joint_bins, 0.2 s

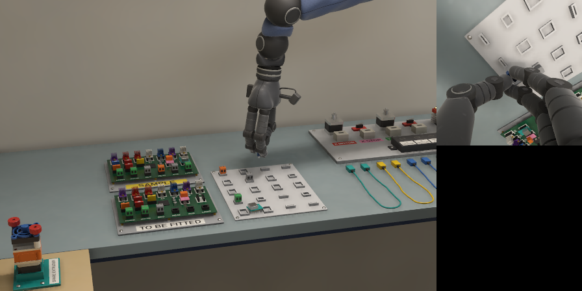R joints 117 41 -119 103 -68 17 56, 792 -242 64, 5 11 -99, -8 99 11, 0, tips 0 -6 174, 15 9 177, -15 2 175. Torso joints 525. Base. Camera 6 1234 774, 48 -79 -39, -85 -52 -1

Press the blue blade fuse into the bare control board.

126 115 132 117 127 135 135 0 128 128 129 128 128 128 128 128 128 128 128 128 128
